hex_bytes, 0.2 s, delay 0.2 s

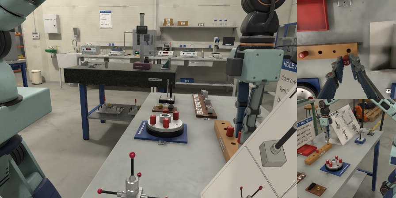R 219 190 431, 1 100 1, 4 1 -100, 18. Base. Camera 301, 0 26 96, 100 -2 0

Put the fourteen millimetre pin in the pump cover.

6B260F7E4800800800FFF800800800
